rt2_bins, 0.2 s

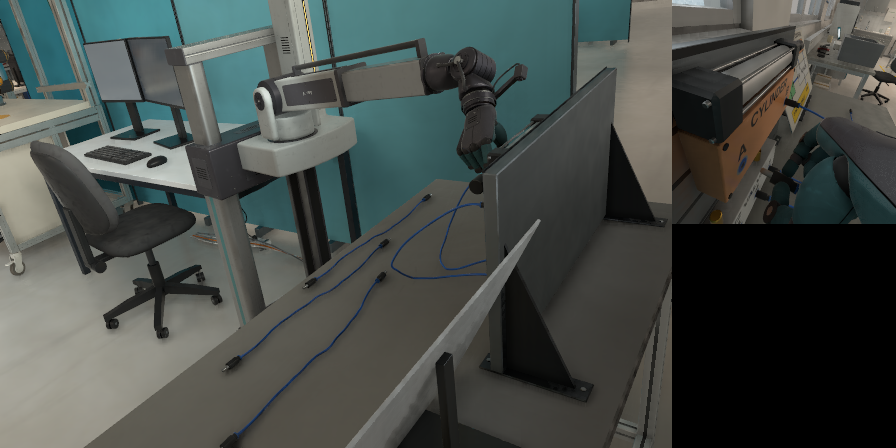R 899 -186 213, 46 7 -88, 14 -99 0, 0, tips 19 36 104, 19 59 105, 7 33 73, -8 30 67, -17 31 59. Base. Camera 1387 -1028 592, -69 59 -42, 69 70 -15

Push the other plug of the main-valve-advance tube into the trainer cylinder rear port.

0 133 129 129 127 142 132 255 128 128 128 128 128 128 128 128 128 128 128 128 128 128 128 128 128 128
